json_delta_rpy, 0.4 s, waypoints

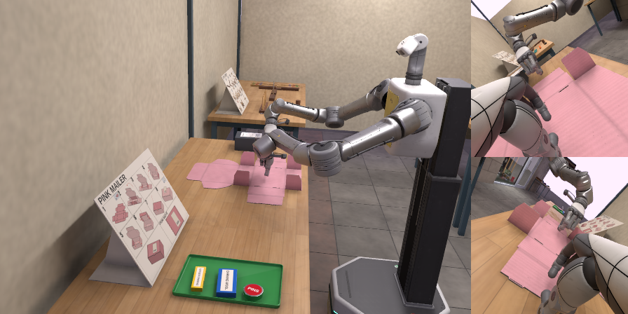R 626 -260 28, 0 27 -96, -1 96 27, 11, tips 17 32 122, 18 70 124, 6 47 80, -11 44 71. L 624 25 36, 0 -24 -97, -1 97 -24, 11, tips 17 -32 122, 18 -70 124, 7 -47 80, -11 -43 71. Base. Camera 524 1815 784, 13 -93 -36, -99 -15 3

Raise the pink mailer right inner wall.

{"right": {"position": {"x": 0.3, "y": 5.7, "z": -20.1}, "rotation": {"roll": 0.0, "pitch": 0.1, "yaw": 0.0}, "thumb": {"thumb_x": -0.1, "thumb_y": 0.2, "thumb_z": 0.0}, "index": {"index_x": -0.2, "index_y": -0.4, "index_z": -0.2}, "middle": {"middle_x": -0.1, "middle_y": 0.3, "middle_z": 0.2}, "ring": {"ring_x": 0.0, "ring_y": 0.1, "ring_z": 0.0}}, "left": {"position": {"x": 0.6, "y": 0.8, "z": -36.6}, "thumb": {"thumb_x": -0.1, "thumb_y": -0.2, "thumb_z": -0.1}, "index": {"index_x": -0.2, "index_y": -0.2, "index_z": -0.4}, "middle": {"middle_x": 0.0, "middle_y": -0.1, "middle_z": 0.1}, "ring": {"ring_x": 0.0, "ring_y": 0.0, "ring_z": 0.1}}}
